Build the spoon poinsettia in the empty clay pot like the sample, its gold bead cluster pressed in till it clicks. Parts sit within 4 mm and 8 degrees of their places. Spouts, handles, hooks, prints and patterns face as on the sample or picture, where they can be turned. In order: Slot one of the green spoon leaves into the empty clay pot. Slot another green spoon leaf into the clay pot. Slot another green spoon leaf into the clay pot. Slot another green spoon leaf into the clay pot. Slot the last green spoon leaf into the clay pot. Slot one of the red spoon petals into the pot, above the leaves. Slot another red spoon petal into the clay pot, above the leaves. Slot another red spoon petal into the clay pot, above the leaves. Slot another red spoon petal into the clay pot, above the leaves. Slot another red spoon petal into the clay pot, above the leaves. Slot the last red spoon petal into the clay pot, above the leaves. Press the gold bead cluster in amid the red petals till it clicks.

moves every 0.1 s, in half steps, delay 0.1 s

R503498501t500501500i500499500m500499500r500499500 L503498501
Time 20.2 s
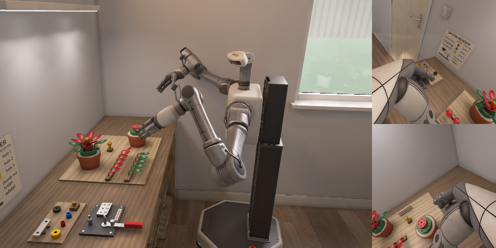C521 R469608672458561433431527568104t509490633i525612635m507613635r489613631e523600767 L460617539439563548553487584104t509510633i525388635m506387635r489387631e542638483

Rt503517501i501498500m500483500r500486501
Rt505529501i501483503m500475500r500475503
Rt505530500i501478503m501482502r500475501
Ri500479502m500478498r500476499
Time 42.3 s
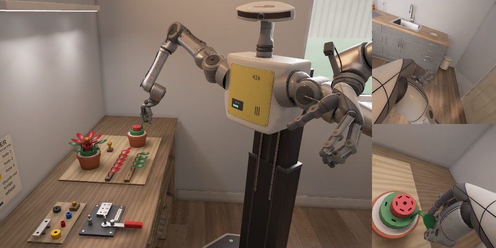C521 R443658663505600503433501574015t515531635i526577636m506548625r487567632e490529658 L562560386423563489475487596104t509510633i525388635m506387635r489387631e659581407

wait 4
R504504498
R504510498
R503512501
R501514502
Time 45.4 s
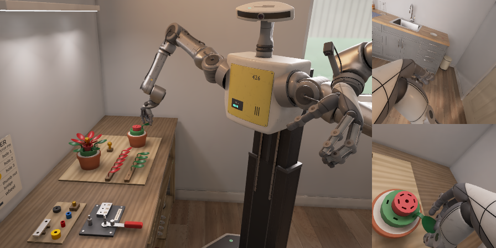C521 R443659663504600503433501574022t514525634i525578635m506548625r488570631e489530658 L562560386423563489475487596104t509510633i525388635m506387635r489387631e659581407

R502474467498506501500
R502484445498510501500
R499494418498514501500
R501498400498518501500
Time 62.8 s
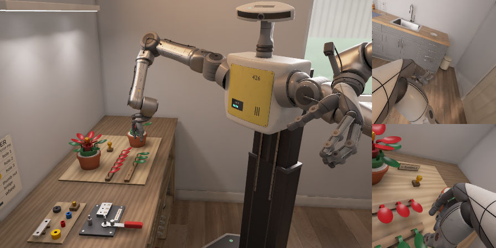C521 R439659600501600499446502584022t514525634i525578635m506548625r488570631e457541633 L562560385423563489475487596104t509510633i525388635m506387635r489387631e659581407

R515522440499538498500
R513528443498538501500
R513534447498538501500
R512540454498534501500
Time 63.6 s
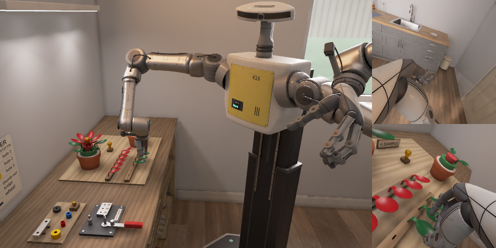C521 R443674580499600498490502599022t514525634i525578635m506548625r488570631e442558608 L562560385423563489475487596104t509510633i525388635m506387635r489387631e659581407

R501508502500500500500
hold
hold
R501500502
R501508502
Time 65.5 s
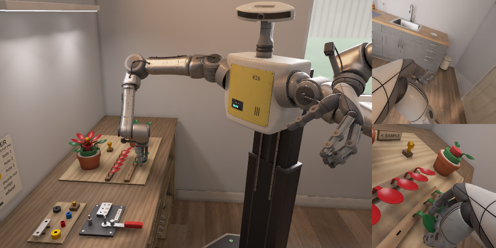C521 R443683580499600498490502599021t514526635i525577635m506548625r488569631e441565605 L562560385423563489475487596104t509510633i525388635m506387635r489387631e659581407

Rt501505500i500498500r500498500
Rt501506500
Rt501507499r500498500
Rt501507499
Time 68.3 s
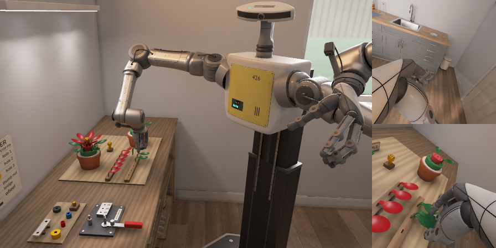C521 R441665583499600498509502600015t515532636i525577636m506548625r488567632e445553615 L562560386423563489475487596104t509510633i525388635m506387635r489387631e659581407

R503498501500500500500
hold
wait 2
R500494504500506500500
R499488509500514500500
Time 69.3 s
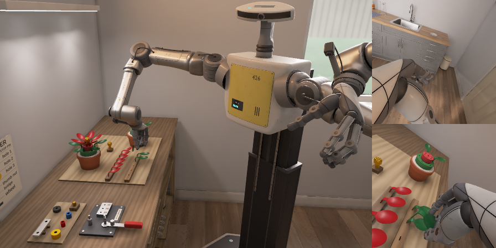C521 R440661585499600498526502597015t515532636i525577636m506548625r488567632e447551619 L562560385423563489475487596104t509510633i525388635m506387635r489387631e659581407

R489476531500540500500
R489478531498538501500
R489480531498538501500e515484522
R487480531500538500500
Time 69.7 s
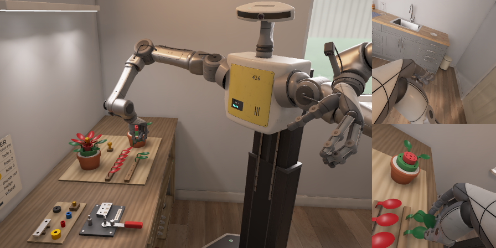C521 R438656591499600498552502585015t515532636i525577636m506548625r488567632e450549625 L562560386423563489475487596104t509510633i525388635m506387635r489387631e659581407

R487482531499538498500
R488484533499540498500
R488486535498540501500
R488486535498538501500
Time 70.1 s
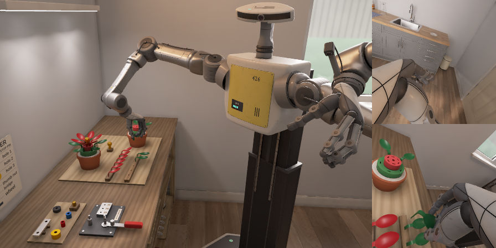C521 R435652598499600498575502566015t515532636i525578636m506548625r488567632e454546630 L562560385423563489475487596104t509510633i525388635m506387635r489387631e659581406

R488486535500538500500
R486488534500538500500
R486490534498538501500
R486490536498540501500
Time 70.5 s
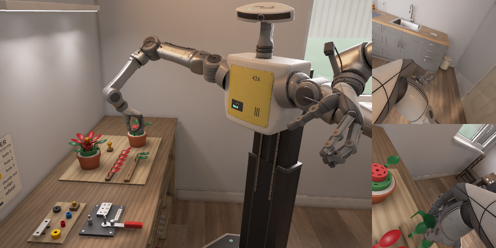C521 R432650605498600498591502542015t515532636i525578636m506548625r488567632e458545635 L562560386423563489475487596104t509510633i525388635m506387635r489387631e659581406

R486490536498540501500
R488490535500538500500
R488492535500538500500
R486494536498538501500
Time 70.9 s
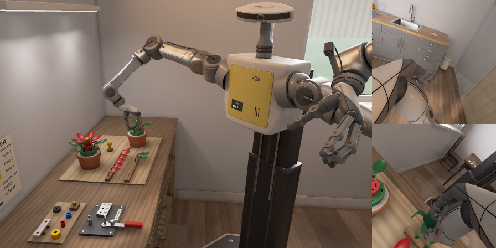C521 R429648613498600497599503514015t515532636i525578636m506548625r488567632e461545639 L562560386423563489475487596104t509510633i525388635m506387635r489387631e659581406

R486492536499538503500
R486492536501538502500
R488494535500538500500
R488494535498538501500
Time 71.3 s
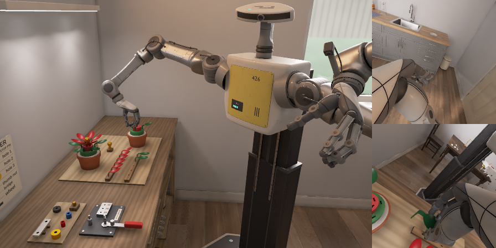C521 R425647620497600498599503485015t515532636i525578636m506548625r488567632e464545643 L562560386423563489475487596104t509510633i525388635m506387635r489387631e659581406

R486494536499540503500
R486494536499540503500
R488496535498538501500
R488496535500538500500
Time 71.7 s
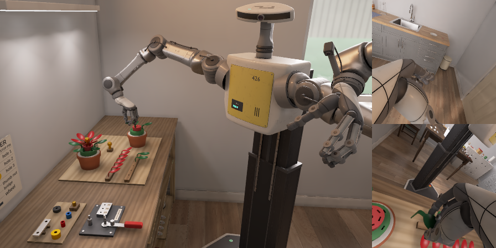C521 R422646628496600498590503457015t515532636i525578636m506548625r488567632e466545645 L562560386423563489475487596104t509510633i525388635m506387635r489387631e659581406

R486496534501538502500
R486496534499538503500e505498507
R488496535499538503500e505496507
R488496535501540502500
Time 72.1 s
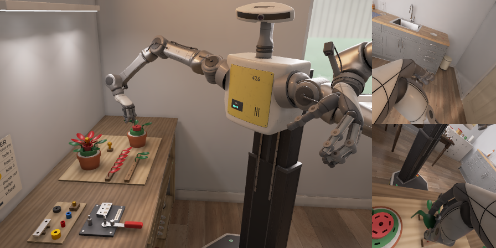C521 R419646635495600499574503433015t515532636i525578636m506548625r488567632e468545647 L562560386423563489475487596104t509510633i525388635m506387635r489387631e659581406

R488498535501540502500
R486496536501538502500
R486496536501538502500
R488498535499538503500
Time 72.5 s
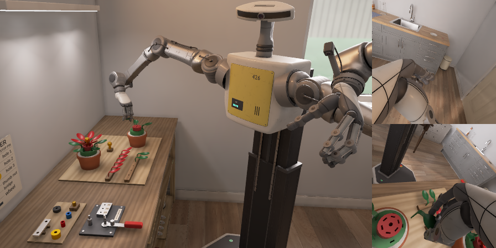C521 R416645643495600501551503414015t515532636i525578636m506548625r488567632e469545649 L562560386423563489475487596104t509510633i525388635m506387635r489387631e659581407

R488498533499538503500
R488498533501538502500
R488500535501534502500
R488504535501528502500
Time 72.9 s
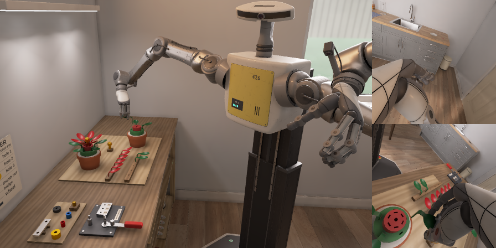C521 R412645650495600502525503403015t515532636i525578636m506548625r488567632e471546650 L562560386423563489475487596104t509510633i525388635m506387635r489387631e659581407

R490512528501518502500
R493516520501508502500
R497510510
R502502504
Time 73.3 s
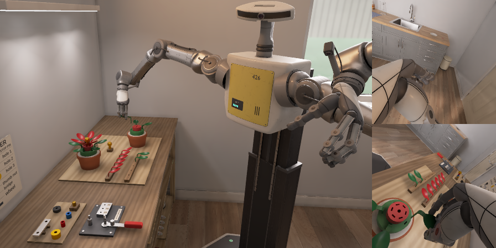C521 R410648656494600503510504401015t515532636i525578636m506548625r488567632e470549650 L562560386423563489475487596104t509510633i525388635m506387635r489387631e659581407

hold
hold
hold
hold
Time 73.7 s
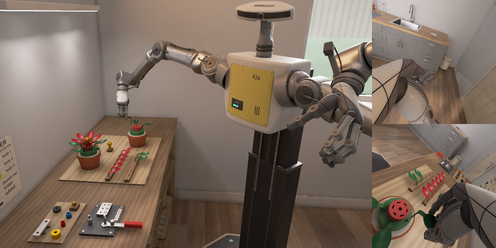C521 R410648657494600503510504401015t515532636i525578636m506548625r488567632e470550650 L562560386423563489475487596104t509510633i525388635m506387635r489387631e659581407

R503496497
R503496497500502500500
hold
R502496499500500500500
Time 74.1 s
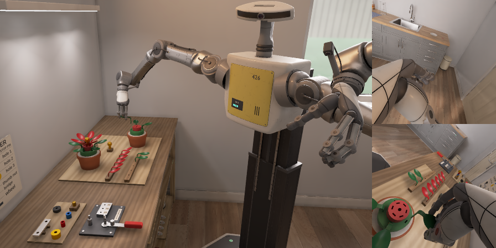C521 R410648657494600503510504401015t515532636i525578636m506548625r488567632e470549650 L562560386423563489475487596104t509510633i525388635m506387635r489387631e659581407

hold
hold
R503510501498498501500
R502524504496496502500
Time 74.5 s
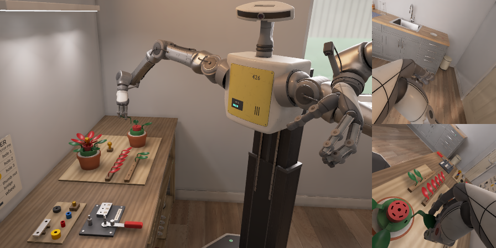C521 R409648657494600503510504401015t515532636i525578636m506548625r488567632e470549650 L562560386423563489475487596104t509510633i525388635m506387635r489387631e659581407

R501530502496496500500
R503528501
R503522501498500501500
R503518501
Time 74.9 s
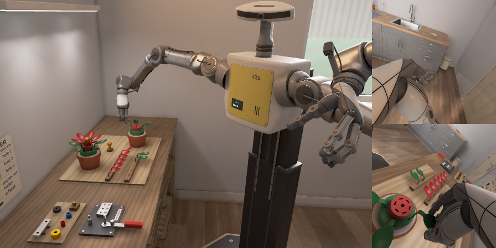C521 R409655657495600500512501401015t515532636i525578636m506548625r488567632e468556649 L562560386423563489475487596104t509510633i525388635m506387635r489387631e659581407

R502514499501500502500
R504510498
R502504499
hold
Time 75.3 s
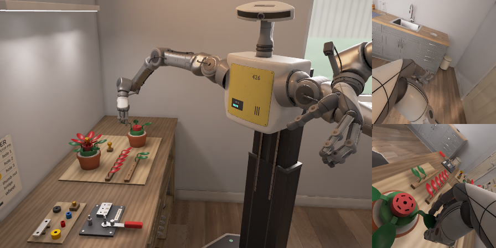C521 R409658657494600500512501401015t515532636i525578636m506548625r488567632e468558649 L562560386423563489475487596104t509510633i525388635m506387635r489387631e659581407

hold
hold
R503502501e491504493
R503508501
R504512498
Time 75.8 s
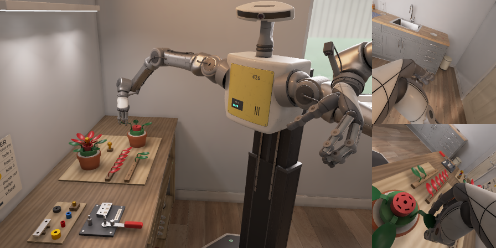C521 R409658657494600500512501401015t515532636i525578636m506548625r488567632e467559648 L562560386423563489475487596104t509510633i525388635m506387635r489387631e659581407

R504514500
R504512500
R502508499
R502504499
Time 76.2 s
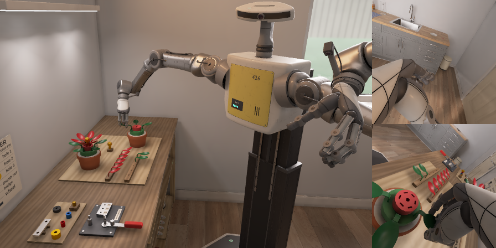C521 R410661657494600500512501401015t515532636i525578636m506548625r488567632e466561647 L562560386423563489475487596104t509510633i525388635m506387635r489387631e659581407

hold
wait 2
Rt500497500i500501500r500502500
Rt500498500m500499500
hold
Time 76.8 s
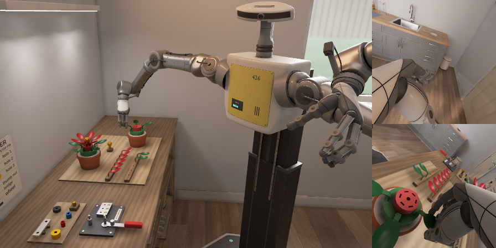C521 R409662657494600500512501401016t515531636i525578636m506548625r488568632e466562647 L562560386423563489475487596104t509510633i525388635m506387635r489387631e659581407

Rt500499500
Rt500497500
Rm500501500
Rt500497500
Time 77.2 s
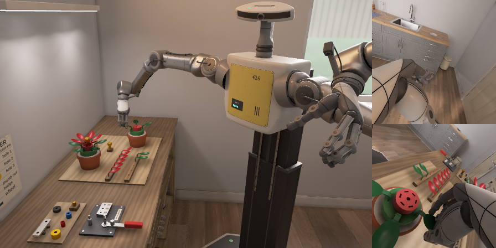C521 R409662657494600500512501401018t515529636i525579636m506547625r488569632e466562647 L562560386423563489475487596104t509510633i525388635m506387635r489387631e659581407

Rt500498499
hold
Rt500498499
hold
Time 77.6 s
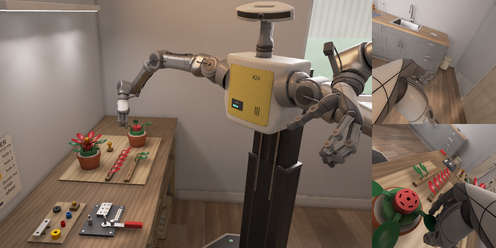C521 R409662657494600500512501401021t514526635i525579636m506548625r488569632e466562647 L562560386423563489475487596104t509510633i525388635m506387635r489387631e659581407

Rr501501500
R502496499
R502486499t500501500
R504474498
R505464496500494500500
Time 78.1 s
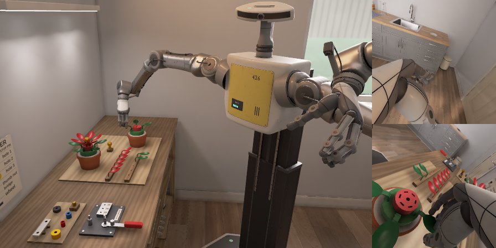C521 R409662657494600500512501401023t514524635i525579636m506548625r489570632e466561647 L562560386423563489475487596104t509510633i525388635m506387635r489387631e659581407

R508464493500486500500
R513474484499478498500
R515486474499470498500
R516492470500464500500
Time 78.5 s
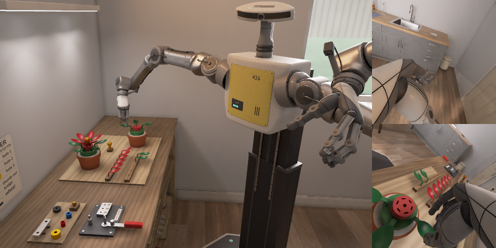C521 R411655655494600500521501402022t514525635i525579636m506548625r489570632e467556648 L562560386423563489475487596104t509510633i525388635m506387635r489387631e659581407

R518494469500460500500
R520496468499460498500
R520498470501462497500
R518498471501462497500
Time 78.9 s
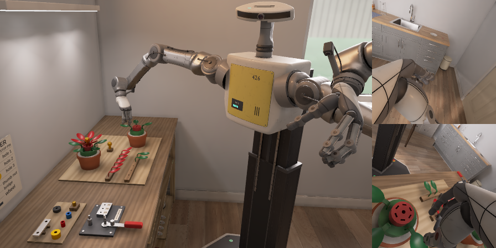C521 R414654648494600498548501412022t514525635i525579636m506548625r489570632e466554646 L562560386423563489475487596104t509510633i525388635m506387635r489387631e659581407

R518498469500460500500
R520498468500460500500
R518498469501460497500
R518498469501462497500
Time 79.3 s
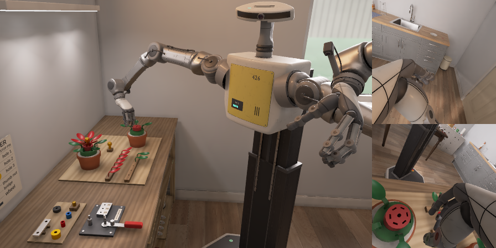C521 R417654642495600498569502428022t514525635i525579636m506548625r489570632e465552645 L562560386423563489475487596104t509510633i525388635m506387635r489387631e659581407

R518500469500462500500
R518500471500460500500
R520500470501460497500
R520500468502462499500e488492486
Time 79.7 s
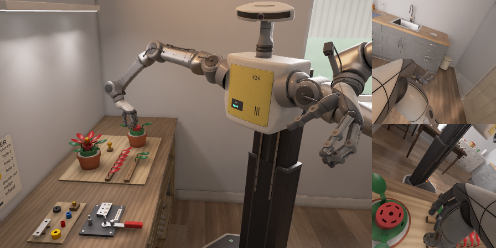C521 R421655635496600497589502454022t514525635i525579636m506548625r489570632e463550643 L562560386423563489475487596104t509510633i525388635m506387635r489387631e659581407

R518500469502462499500e486488482
R518500469500460500500e488494486
R518500469500460500500e492498490
R520500470502462499500e488498487
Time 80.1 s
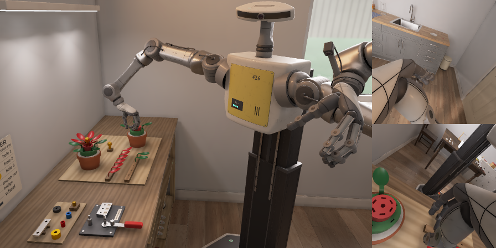C521 R424655628497600497598502482022t514525635i525579636m506548625r489570632e461548640 L562560386423563489475487596104t509510633i525388635m506387635r489387631e659581407

R518502471502462499500
R518502469500460500500
R518502469500460500500
R518502469502460499500
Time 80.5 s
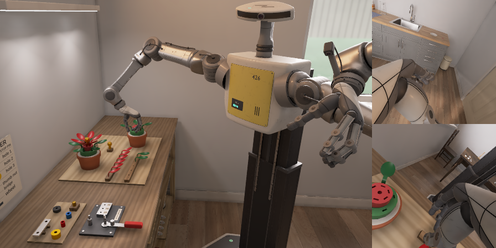C521 R428656622498600497599502512022t514525635i525579636m506548625r489570632e460547638 L562560386423563489475487596104t509510633i525388635m506387635r489387631e659581407

R520504470502462499500
R518504469500462500500
R518506471500462500500
R518506469502460499500
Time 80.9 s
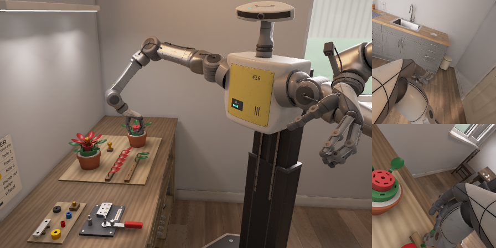C521 R431657616499600497593502537022t514525635i525579636m506548625r489570632e458546636 L562560386423563489475487596104t509510633i525388635m506387635r489387631e659581407

R518506469502460499500
R518506471501462502500
R518508471501462502500e483498474
R519510473500460500500
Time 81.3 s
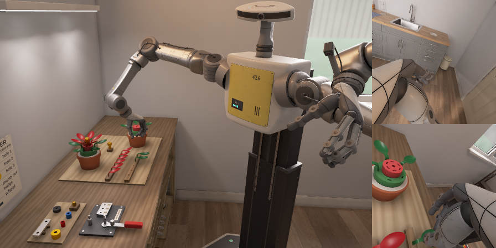C521 R434658609500600498578502562022t514525635i525579636m506548625r489570632e455546633 L562560386423563489475487596104t509510633i525388635m506387635r489387631e659581407

R517510472500460500500
R517510472500462500500
R517512472501462502500
R517514474501460502500
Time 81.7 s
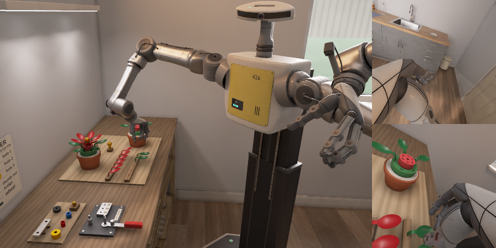C521 R438661602500600498554502584022t514525635i525579636m506548625r489570632e452547628 L562560386423563489475487596104t509510633i525388635m506387635r489387631e659581407

R516516476500460500500
R514518477500462500500
R515520479500462500500
R513524479501460502500e482512466
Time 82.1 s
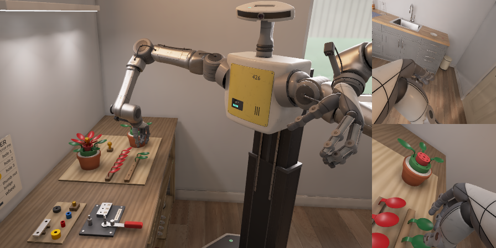C521 R441665597500600498527502596022t514525635i525579636m506548625r489570632e449549623 L562560386423563489475487596104t509510633i525388635m506387635r489387631e659581407

R512526482501462502500e481512464
R509530485500466500500
R509532490500472500500
R505534496500482500500
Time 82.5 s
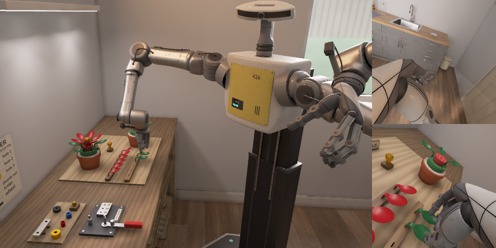C521 R443671592500600498499502600022t514525635i525579636m506548625r489570632e445552616 L562560385423563489475487596104t509510633i525388635m506387635r489387631e659581407

R502528499498492501500
R503518501
hold
R501498502501500502500
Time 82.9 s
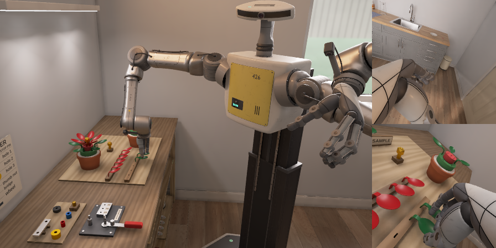C521 R444677592500600497490503599022t514525635i525579636m506548625r489570632e444556613 L562560385423563489475487596104t509510633i525388635m506387635r489387631e659581407

hold
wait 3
R501500502
R502500504
hold
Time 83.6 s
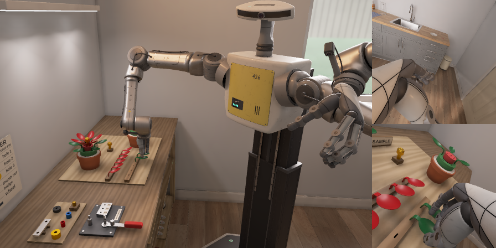C521 R443677592499600498490502599022t514525635i525579636m506548625r489570632e444556613 L562560385423563489475487596104t509510633i525388635m506387635r489387631e659581407

hold
hold
R501508502t500499500
R500516500
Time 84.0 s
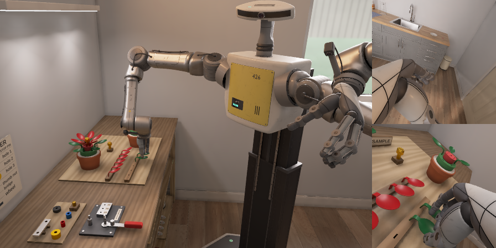C521 R444677592499600498490502599022t514525635i525579636m506548625r489570632e444556613 L562560385423563489475487596104t509510633i525388635m506387635r489387631e659581407

R500520500
R501518502
R501514502500500500500
R501510502
